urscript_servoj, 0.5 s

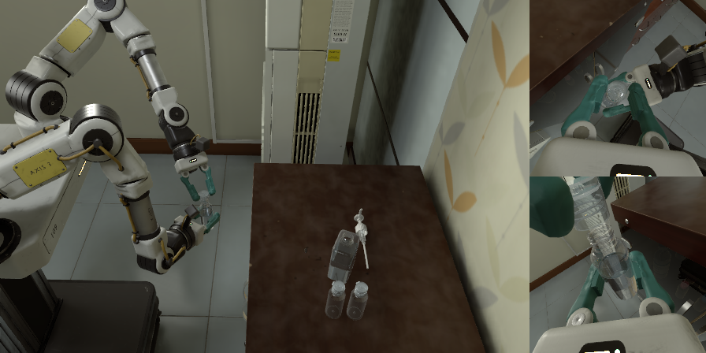R joints -27 64 -16 114 -42 -85 -168, 462 39 7, 49 85 -21, 87 -50 0, 28. L joints 58 58 64 127 18 2 85, 457 38 89, 40 -68 -62, -86 -50 0, 24. Torso joints 593. Camera 605 -730 870, 0 73 -69, 100 1 1
servoj([-0.4667, 1.1167, -0.2720, 1.9923, -0.7282, -1.4825, -2.9251]) # right
rq_move(155) # right
servoj([1.0070, 1.0037, 1.1204, 2.2209, 0.3132, 0.0415, 1.4879]) # left
rq_move(170) # left
set_torso([0.593])

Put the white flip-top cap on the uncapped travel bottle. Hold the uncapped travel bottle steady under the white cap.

rq_move(177) # right
servoj([0.9950, 1.0190, 1.1096, 2.2116, 0.3092, 0.0348, 1.4820]) # left
rq_move(204) # left
